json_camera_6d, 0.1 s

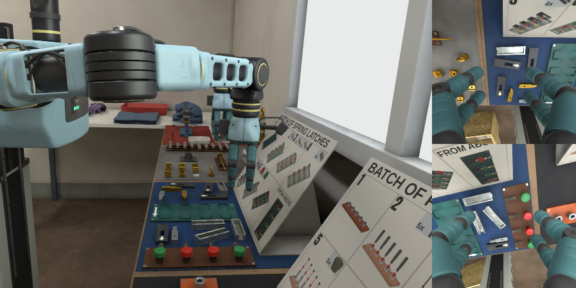R 55 70 750, -5 97 24, -11 23 -97, 73, tips 19 -44 131, 19 46 131, -19 46 131, -19 -46 131. L 16 -34 1116, -5 97 24, 10 24 -97, 52, tips 19 34 132, 19 -34 131, -19 -34 131, -19 35 131. Base. Camera 419, 4 -97 -24
{"right": {"position": [0.055, 0.070, 0.750], "rotation": [0.993, 0.070, -0.094, -0.108, 0.231, -0.967], "gripper": 0.073, "thumb": [0.019, -0.044, 0.131], "index": [0.019, 0.046, 0.131], "middle": [-0.019, 0.046, 0.131], "ring": [-0.019, -0.046, 0.131]}, "left": {"position": [0.016, -0.034, 1.116], "rotation": [0.994, 0.020, 0.108, 0.100, 0.240, -0.966], "gripper": 0.052, "thumb": [0.019, 0.034, 0.132], "index": [0.019, -0.034, 0.131], "middle": [-0.019, -0.034, 0.131], "ring": [-0.019, 0.035, 0.131]}, "base": [0.000, 0.000, 0.000]}

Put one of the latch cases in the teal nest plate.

{"right": {"position": [0.056, 0.080, 0.762], "rotation": [0.961, 0.108, -0.253, -0.271, 0.217, -0.938], "gripper": 0.053, "thumb": [0.019, -0.032, 0.131], "index": [0.019, 0.035, 0.131], "middle": [-0.019, 0.034, 0.131], "ring": [-0.019, -0.035, 0.131]}, "left": {"position": [0.016, -0.033, 1.117], "rotation": [0.994, 0.020, 0.108, 0.100, 0.240, -0.966], "gripper": 0.033, "thumb": [0.019, 0.026, 0.132], "index": [0.019, -0.025, 0.131], "middle": [-0.019, -0.025, 0.131], "ring": [-0.019, 0.026, 0.131]}, "base": [0.000, 0.000, 0.000]}
